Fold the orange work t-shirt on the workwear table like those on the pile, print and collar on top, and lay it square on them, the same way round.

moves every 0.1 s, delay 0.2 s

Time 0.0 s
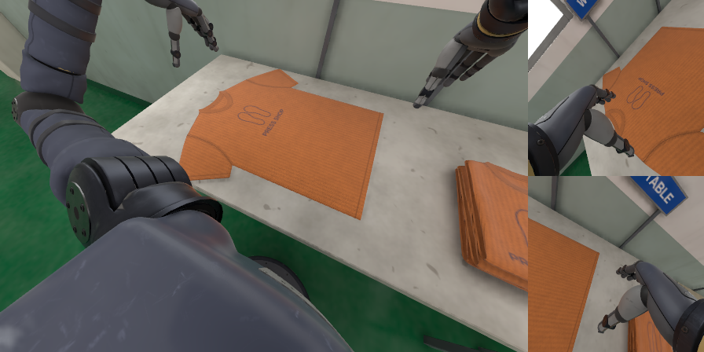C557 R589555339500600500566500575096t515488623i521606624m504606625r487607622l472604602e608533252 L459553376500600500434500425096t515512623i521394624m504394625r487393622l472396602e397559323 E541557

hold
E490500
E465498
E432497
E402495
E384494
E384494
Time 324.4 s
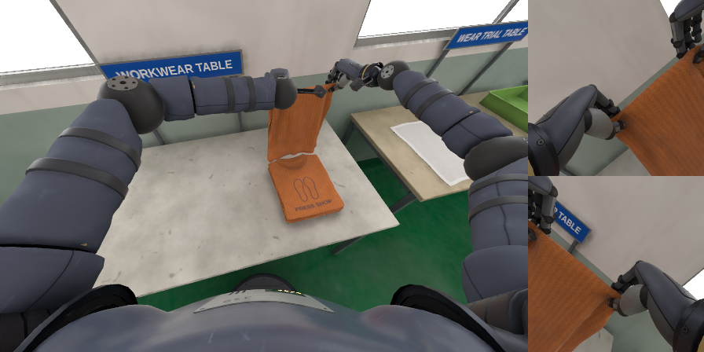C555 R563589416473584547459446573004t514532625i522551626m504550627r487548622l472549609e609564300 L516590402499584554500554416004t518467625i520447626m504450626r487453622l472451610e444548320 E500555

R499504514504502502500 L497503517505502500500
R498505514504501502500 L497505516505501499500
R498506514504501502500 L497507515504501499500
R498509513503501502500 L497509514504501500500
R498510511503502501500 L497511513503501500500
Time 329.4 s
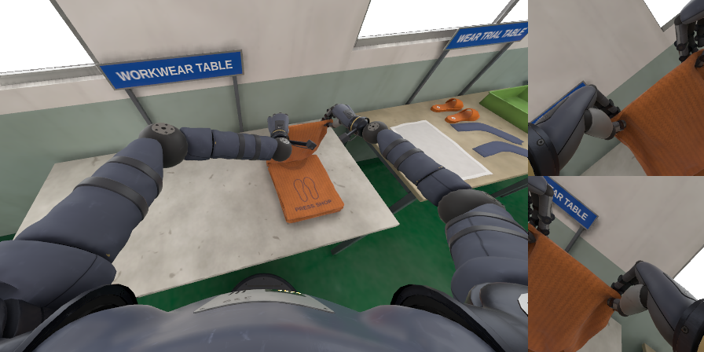C555 R568624406472578556465438570004t514532625i522551626m504550627r487548622l472549609e611590288 L520624394503578563498563422004t518467625i520447626m504450626r487453622l472451610e448570318 E500555

R505516481499500499500 L505516481499500500500
R505516481 L504517481498500501500
R505516481499500500500 L504516481
R504517481499500500500e506507485 L504516481499500500500
R504517481499500499500 L504517481
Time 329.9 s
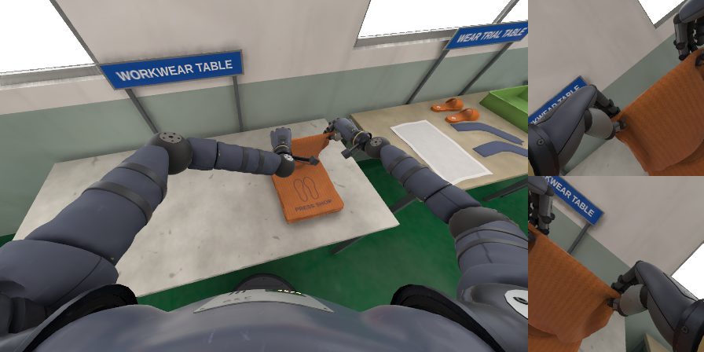C555 R570632395473579555464439571004t514532625i522551626m504550627r487548622l472549609e615594279 L522633384502579561497561421004t518467625i520447626m504450626r487453622l472451610e449575316 E500555

R505517481 L505517481499500500500e507508497
R505516481499500500500 L505517480498500500500
R505516481498500500500 L505516481
R505516481 L504516481499500500500e502517493
R505516481499500499500 L504516481499500500500e500521491
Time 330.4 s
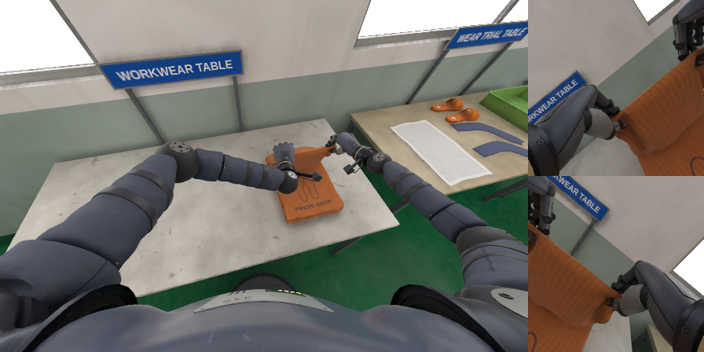C555 R573642385473581553464441572004t514532625i522551626m504550627r487548622l472549609e618598270 L525642373502581559498559419004t518467625i520447626m504450626r487453622l472451610e451581314 E500555

R504517481 L504516481499500500500e501520491
R504516481499500499500 L504516481498500500500e501518491
R504516481 L505516481e500521488
R505515482499500500500 L505515482499500500500e500524486
R504515482498499500500 L504515482499500500500e500523486
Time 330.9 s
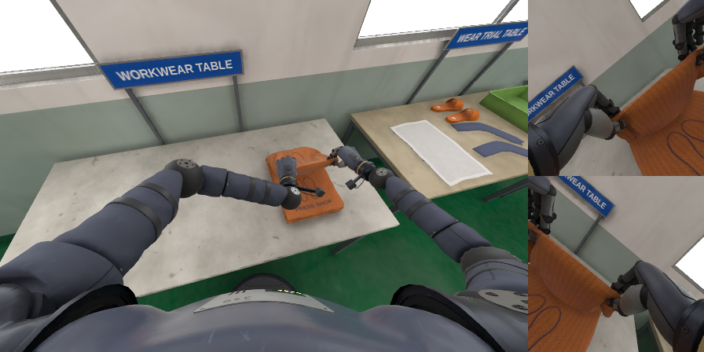C555 R576651375475582551463443573004t514532625i522551626m504550627r487548622l472549609e618603261 L528651363502582557497557418004t518467625i520447626m504450626r487453622l472451610e452590310 E500555

R504514483 L503515482499500500500e500522485
R504514483499500499500 L504515483499500500500e500521484
R504515483 L504514483499500500500e500520484
R504513483499500499500 L504512483499500500500e500520484
R504512483498500499500 L504512483499500500500e500519483
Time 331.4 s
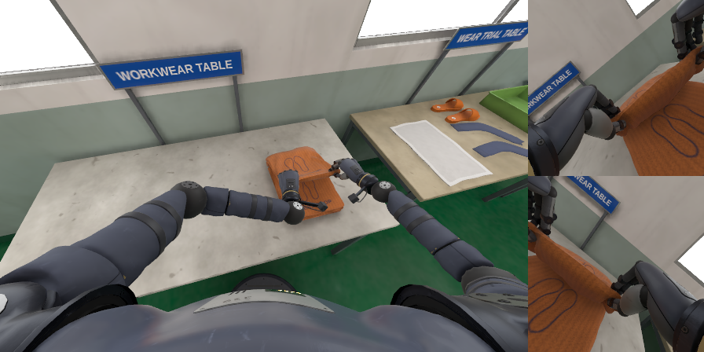C555 R578659365475583549462445574004t514532625i522551626m504550627r487548622l472549609e617607252 L530659353502583555498555417004t518467625i520447626m504450626r487453622l472451610e453603302 E500555

R504511485 L504512484498500500500e501518482
R504511485499500500500 L504511485e501516482
R504511485498500500500 L503510485499500500500e501516482
R503509486 L503509486499500500500e500515482
R503509487499500499500 L503509487499500500500e501514483
